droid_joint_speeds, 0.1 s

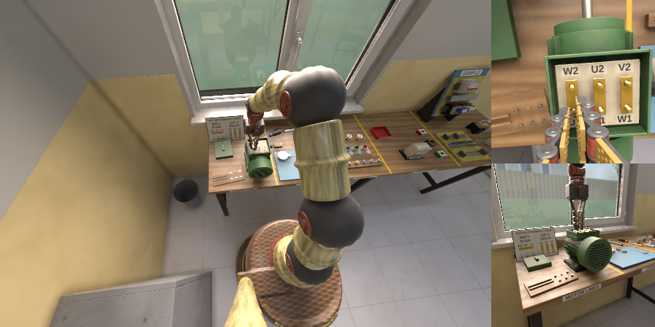R joints -8 18 25 92 0 45 -171, 600 80 211, -1 0 -100, -3 -100 0, 6. Torso joints 254. Camera 46 185 950, 51 -6 -86, -11 -99 0

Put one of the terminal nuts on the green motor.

[0.00, 0.02, 0.01, 0.00, 0.00, -0.02, 0.00, 1.00, 0.000]
